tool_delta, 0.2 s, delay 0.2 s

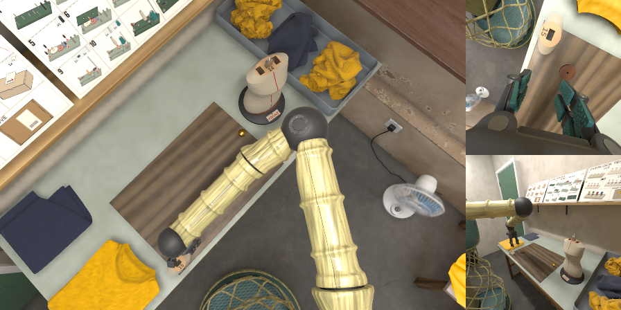R -164 1285 43, 5 100 7, -80 0 60, 55. Base. Camera 1452, -1 97 26, 100 1 0

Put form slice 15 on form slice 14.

R592491546500509514500 B500500500
